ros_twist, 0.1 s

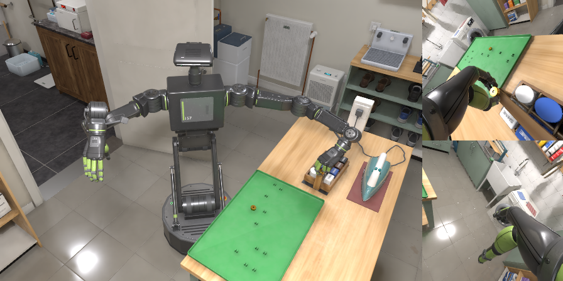R 521 -396 349, 0 0 -100, 99 -16 0, 96, tips 15 -12 123, 21 106 124, 4 106 125, -13 107 122, -28 104 102. L 429 562 127, 3 -2 -100, -31 95 -3, 19, tips 15 -31 124, 24 -64 125, 6 -64 125, -10 -42 57, -22 -41 53. Base. Camera 1485 -104 1256, -76 10 -64, 12 99 0

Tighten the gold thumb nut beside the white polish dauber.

right_twist: {linear: {x: 0.000, y: 0.000, z: 0.000}, angular: {x: 0.00, y: 0.00, z: 0.00}}
right_gripper: {position: 0.096}
right_thumb: {thumb_x: 0.000, thumb_y: 0.000, thumb_z: 0.000}
right_index: {index_x: 0.000, index_y: 0.000, index_z: 0.000}
right_middle: {middle_x: 0.000, middle_y: 0.000, middle_z: 0.000}
right_ring: {ring_x: 0.000, ring_y: 0.000, ring_z: 0.000}
right_little: {little_x: 0.000, little_y: 0.000, little_z: 0.000}
left_twist: {linear: {x: 0.003, y: 0.003, z: -0.008}, angular: {x: 0.07, y: -0.03, z: -0.41}}
left_gripper: {position: 0.004}
left_thumb: {thumb_x: 0.002, thumb_y: 0.014, thumb_z: 0.001}
left_index: {index_x: 0.006, index_y: -0.022, index_z: 0.004}
left_middle: {middle_x: 0.000, middle_y: 0.000, middle_z: 0.000}
left_ring: {ring_x: 0.000, ring_y: 0.000, ring_z: 0.000}
left_little: {little_x: 0.000, little_y: 0.000, little_z: 0.000}
cmd_vel: {linear: {x: 0.000, y: 0.000}, angular: {z: 0.00}}
